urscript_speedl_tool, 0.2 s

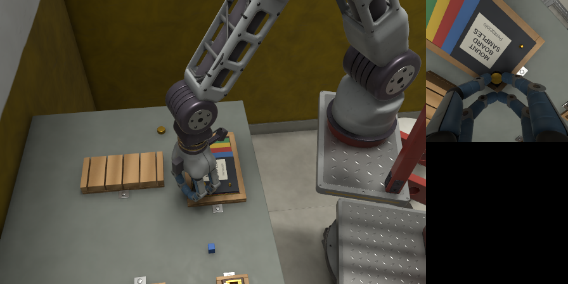R -40 758 539, 0 100 -1, 70 0 -72, 15, tips 18 -16 146, 18 15 146, -18 6 143, -18 -6 143. Base. Camera 1660, 0 74 67, 100 0 0

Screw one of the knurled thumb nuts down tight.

speedl(in_tool([0.006, -0.039, 0.000, 0.02, -0.02, 2.19]), a=5)
rq_move(254)
set_thumb([0.000, 0.000, 0.000])
set_index([0.000, 0.000, 0.000])
set_middle([0.000, 0.000, 0.000])
set_ring([0.000, 0.000, 0.000])
set_base([0.000, 0.000, 0.00])
